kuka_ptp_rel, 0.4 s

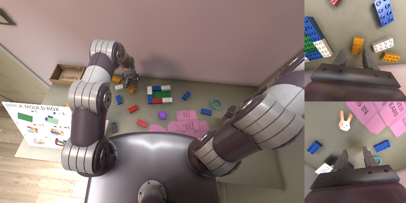R joints 50 24 45 101 4 10 -20, 262 -422 98, 1 1 -100, 55 84 1, 46. L joints -7 58 19 72 1 30 -16, 524 128 57, 1 0 -100, 39 92 0, 46. Torso joints 791. Base. Head 0 63. Camera 6 -2 847, 45 0 -89, 0 -100 0

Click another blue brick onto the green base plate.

R: PTP_REL {A1 8.27, A2 2.02, A3 -1.68, A4 -2.56, A5 -0.68, A6 2.35, A7 8.79}
